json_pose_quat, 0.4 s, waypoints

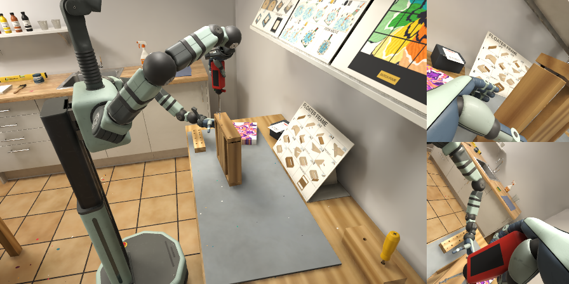R 500 -130 488, -3 16 -99, 3 99 16, 25, tips -17 18 97, 19 50 103, 6 61 105, -12 61 102. L 556 20 151, -18 -98 -9, -98 18 0, 79, tips 12 6 104, 17 -85 105, 3 -85 105, -10 -86 102. Base. Camera 107 -1086 816, 30 80 -53, 92 -39 -7
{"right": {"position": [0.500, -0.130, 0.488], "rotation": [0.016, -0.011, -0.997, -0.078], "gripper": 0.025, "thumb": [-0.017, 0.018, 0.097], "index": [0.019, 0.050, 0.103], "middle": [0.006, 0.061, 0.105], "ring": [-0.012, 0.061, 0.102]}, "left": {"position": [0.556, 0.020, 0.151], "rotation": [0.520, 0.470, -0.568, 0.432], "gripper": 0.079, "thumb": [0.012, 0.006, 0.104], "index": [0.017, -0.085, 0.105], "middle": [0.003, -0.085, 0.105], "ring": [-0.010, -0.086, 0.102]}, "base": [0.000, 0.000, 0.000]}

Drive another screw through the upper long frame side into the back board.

{"right": {"position": [0.500, -0.130, 0.489], "rotation": [0.016, -0.012, -0.997, -0.079], "gripper": 0.010, "thumb": [0.008, 0.064, 0.079], "index": [0.017, 0.029, 0.091], "middle": [0.004, 0.044, 0.099], "ring": [-0.010, 0.052, 0.099]}, "left": {"position": [0.561, -0.004, 0.152], "rotation": [0.518, 0.473, -0.565, 0.434], "index": [0.017, -0.085, 0.106], "ring": [-0.010, -0.085, 0.102]}}
